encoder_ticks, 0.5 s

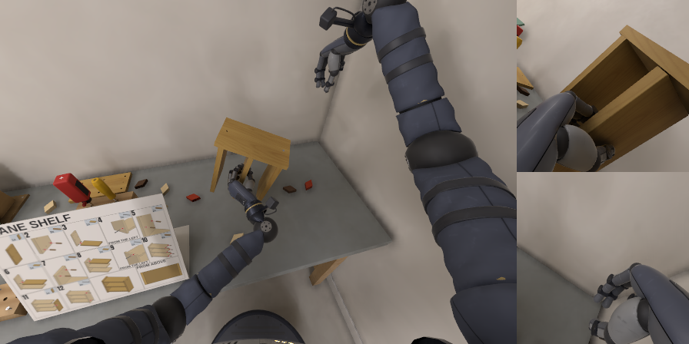R joints 84 21 -36 64 47 -95 9, 705 -199 440, 0 0 -100, 97 24 0, 21, tips 15 29 124, 23 64 126, 6 65 125, -10 40 66, -22 39 60. L joints 15 0 -48 87 -88 -76 161, 582 48 202, 99 -13 -1, -13 -95 -30, 11, tips 13 -33 124, 20 -58 125, 4 -58 125, -13 -59 121, -28 -59 109. Torso joints 779. Base. Head 0 47. Camera 132 0 670, 68 0 -73, 0 -100 0
2999,2284,1643,2776,2583,968,2153,21,15,29,124,23,64,126,6,65,125,-10,40,66,-22,39,60,2213,2044,1502,3034,1046,1186,3882,11,13,-33,124,20,-58,125,4,-58,125,-13,-59,121,-28,-59,109,779,0,0,2048,2048,2583

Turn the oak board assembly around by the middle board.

3000,2284,1643,2772,2583,969,2150,21,15,29,124,24,64,126,6,64,125,-10,40,66,-21,39,60,2204,2009,1524,3014,1125,1187,4001,0,24,-77,100,20,-35,114,4,-45,119,-11,-54,120,-27,-57,108,779,0,0,2048,2047,2583
